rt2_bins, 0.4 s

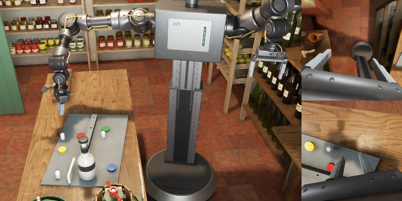R 324 -666 130, 10 -13 -99, -80 -60 0, 39. L 430 343 504, 0 0 -100, 0 -100 0, 110. Base. Camera 1719 36 1187, -82 -12 -55, -15 99 1

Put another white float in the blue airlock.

0 183 148 104 130 130 138 164 128 128 128 128 128 128 0 128 128 128
